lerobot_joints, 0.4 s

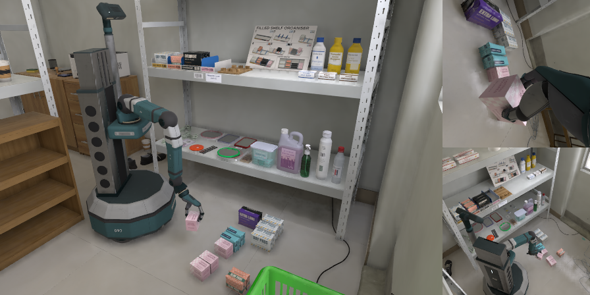R joints 35 90 94 -46 -35, 454 -288 216, -6 -38 -92, 99 -15 0, 52, tips 15 13 125, 22 79 125, 4 80 126. Torso joints 322. Base. Camera 683 -1653 1253, -4 92 -40, 100 4 -1
{"j1.pos": 35.4, "j2.pos": 89.6, "j3.pos": 93.6, "j4.pos": -45.5, "j5.pos": -34.5, "grip.pos": 54, "thumb_x.pos": 15.4, "thumb_y.pos": 12.8, "thumb_z.pos": 124.5, "index_x.pos": 21.6, "index_y.pos": 79.2, "index_z.pos": 125.2, "middle_x.pos": 4.2, "middle_y.pos": 80.3, "middle_z.pos": 125.5, "t1.pos": 322.3, "forward.pos": 0.0, "left.pos": 0.0, "turn_left.pos": 0.0}

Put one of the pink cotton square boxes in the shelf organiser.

{"j1.pos": 35.3, "j2.pos": 91.3, "j3.pos": 91.6, "j4.pos": -45.2, "j5.pos": -34.5, "grip.pos": 50, "thumb_x.pos": 15.4, "thumb_y.pos": 15.6, "thumb_z.pos": 124.4, "index_x.pos": 21.5, "index_y.pos": 78.0, "index_z.pos": 125.2, "middle_x.pos": 4.2, "middle_y.pos": 78.3, "middle_z.pos": 125.1, "t1.pos": 350.7, "forward.pos": -0.1, "left.pos": 0.0, "turn_left.pos": 0.0}
